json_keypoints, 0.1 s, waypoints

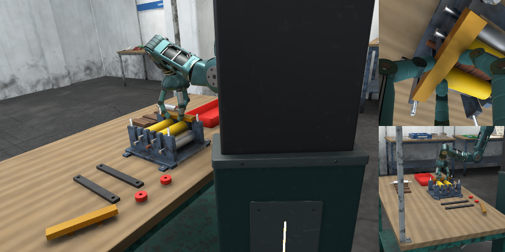R 344 259 110, -6 4 -100, -82 56 7, 38, tips 0 -19 149, 27 16 153, -27 16 153. Base. Camera -551 96 411, 92 13 -36, 10 -99 -9
{"arm": {"points": [351.7, 254.0, 229.4, 367.9, 242.3, 107.6, 320.4, 274.7, 111.8], "thumb": [0.0, -18.8, 149.1], "index": [27.1, 15.7, 152.7], "middle": [-27.0, 15.6, 153.5]}, "base": [0.0, 0.0, 0.000]}

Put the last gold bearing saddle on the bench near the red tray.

{"arm": {"points": [354.6, 252.0, 257.4, 362.5, 245.5, 136.0, 327.6, 269.3, 139.8], "thumb": [0.0, 0.4, 137.4], "index": [20.0, 11.6, 150.0], "middle": [-21.8, 12.5, 152.2]}}
